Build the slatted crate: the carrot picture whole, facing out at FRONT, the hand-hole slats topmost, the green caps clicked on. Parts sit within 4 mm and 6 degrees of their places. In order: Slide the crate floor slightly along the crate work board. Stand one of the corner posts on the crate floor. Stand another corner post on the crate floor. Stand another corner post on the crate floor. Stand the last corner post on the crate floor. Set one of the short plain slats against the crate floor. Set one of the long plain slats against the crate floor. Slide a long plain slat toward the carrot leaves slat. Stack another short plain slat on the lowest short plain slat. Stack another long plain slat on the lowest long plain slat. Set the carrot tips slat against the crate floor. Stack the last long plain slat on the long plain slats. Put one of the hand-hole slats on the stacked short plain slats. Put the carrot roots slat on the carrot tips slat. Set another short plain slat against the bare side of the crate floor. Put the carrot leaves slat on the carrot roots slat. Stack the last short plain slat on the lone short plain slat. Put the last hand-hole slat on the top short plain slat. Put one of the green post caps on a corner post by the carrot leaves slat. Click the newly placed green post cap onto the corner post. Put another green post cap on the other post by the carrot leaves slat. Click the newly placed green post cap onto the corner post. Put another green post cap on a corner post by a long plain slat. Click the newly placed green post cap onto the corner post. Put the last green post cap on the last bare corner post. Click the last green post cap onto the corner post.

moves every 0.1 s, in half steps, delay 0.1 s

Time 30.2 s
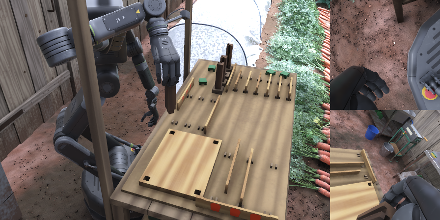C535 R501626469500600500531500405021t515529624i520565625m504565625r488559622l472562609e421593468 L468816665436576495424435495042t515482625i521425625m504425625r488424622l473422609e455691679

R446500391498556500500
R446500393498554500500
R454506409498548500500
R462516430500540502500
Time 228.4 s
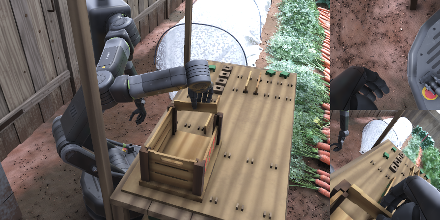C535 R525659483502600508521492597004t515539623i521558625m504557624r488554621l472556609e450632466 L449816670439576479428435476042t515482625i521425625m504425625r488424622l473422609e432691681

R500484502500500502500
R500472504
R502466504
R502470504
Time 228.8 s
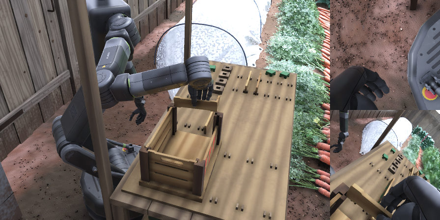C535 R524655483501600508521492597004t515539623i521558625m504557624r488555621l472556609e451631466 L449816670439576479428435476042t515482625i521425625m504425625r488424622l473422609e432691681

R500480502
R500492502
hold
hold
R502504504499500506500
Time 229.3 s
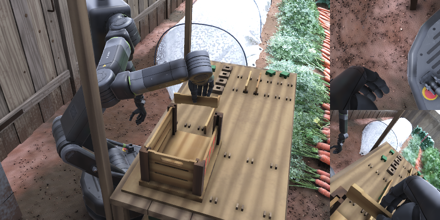C535 R525652483501600508521492597004t515539623i521558625m504557624r488555621l472556609e452630466 L449816670439576479428435476042t515482625i521425625m504425625r488424622l473422609e432691681

R504510502499500512500
R504512502502500514500
R502510504501500512500
hold
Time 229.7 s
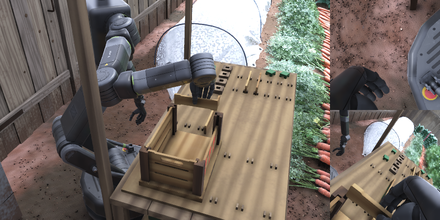C535 R525654483494599508521493597004t515539623i521558625m504557624r488555621l472556609e454628465 L449816670439576479428435476042t515482625i521425625m504425625r488424622l473422609e432691681

R500500502
hold
hold
R502500502
R502504502
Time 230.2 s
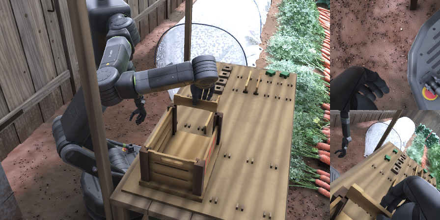C535 R525655483491599509522494597004t515539623i521558625m504557624r488555621l472556609e455628465 L449816670439576479428435476042t515482625i521425625m504425625r488424622l473422609e432691681

R502508504
R500512504
R500512504
R502512502
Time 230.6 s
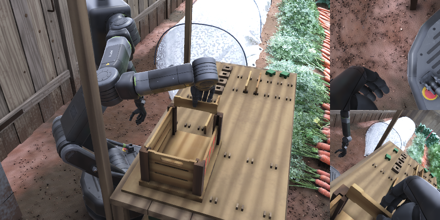C535 R525657483491599508522494597004t515539623i521558625m504557624r488555621l472556609e455628465 L449816670439576479428435476042t515482625i521425625m504425625r488424622l473422609e432691681

hold
hold
R500498504
hold
R500500504
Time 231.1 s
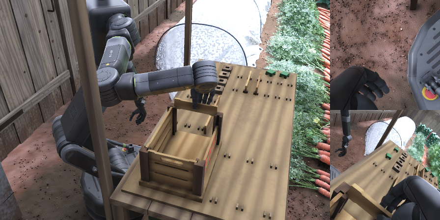C535 R525659483491599509522494597004t515539623i521558625m504557624r488554621l472556609e454628465 L449816670439576479428435476042t515482625i521425625m504425625r488424622l473422609e432691681

R500514502
R500530502e496514502
R502548502
R502560504
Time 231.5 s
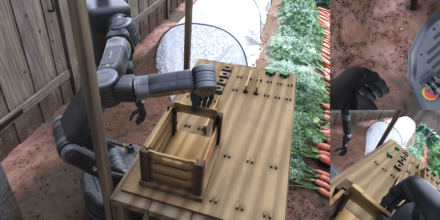C535 R525664483491599509522493597004t515539623i521558625m504557624r488554621l472556609e454630465 L449816670439576479428435476042t515482625i521425625m504425625r488424622l473422609e432691681

R500564504
R500568504
R500566502
R500560502
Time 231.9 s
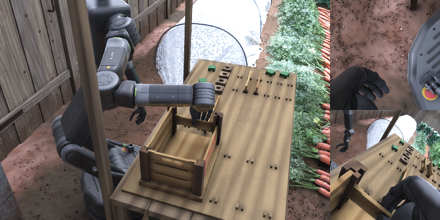C535 R525679483491599509522494597004t515539623i521558625m504557624r488554621l472556609e453632466 L449816670439576479428435476042t515482625i521425625m504425625r488424622l473422609e432691681

R500546502
R500532502t499507498i500494498m500499500r500499500l500499500
R500514504t500502499i500498499r500499500l500499500
R502502504t500499500i500501500m500501500r500501500l500501500
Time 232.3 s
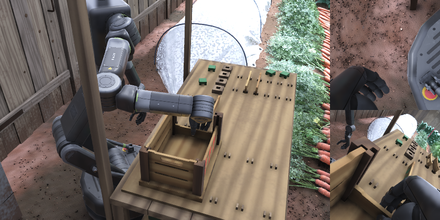C535 R525688483491599509522493597004t515539623i521558625m504557624r488555621l472556609e453633466 L449816670439576479428435476042t515482625i521425625m504425625r488424622l473422609e432691681

Rt500499500i500502500m500502500r500502500l500502500
Rt500499500i500502500m500503500r500503500l500503500
Rt500499500m500502500
R500498502
Rl500501500
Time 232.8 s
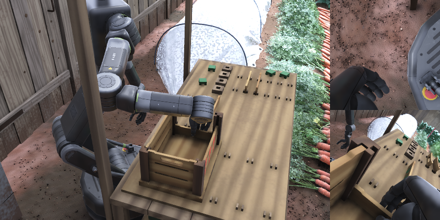C535 R525688483491599509522493597009t515536623i521561625m504560624r488557621l472559609e453633466 L449816670439576479428435476042t515482625i521425625m504425625r488424622l473422609e432691681

Rt500497500m500501500r500505500l500506500
Rt500496501i500501501m500502501
hold
R500496502t500498501i500501500
R500482504t500499500
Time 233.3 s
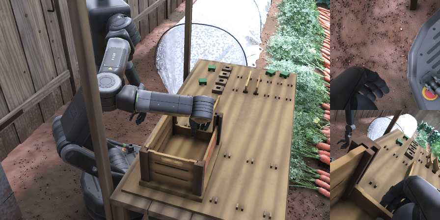C535 R525688483491599509522494597014t515533624i521562626m504562625r488562621l472564609e453633466 L449816670439576479428435476042t515482625i521425625m504425625r488424622l473422609e432691681

R500466504t500499500e500500500
R502450504e498500500
R502442504500496502500t500499500i500501500m500501500r500501500l500501500
R508454513500488500500
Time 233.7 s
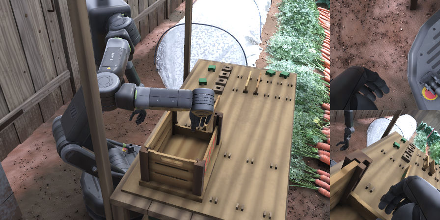C535 R525680483491599509521493597015t515532624i521562625m504562625r488562621l472565609e453633466 L449816670439576479428435476042t515482625i521425625m504425625r488424622l473422609e432691680

R513474523498476498500
R520492536498462498500
R527504547498450498500
R532510553498440496500
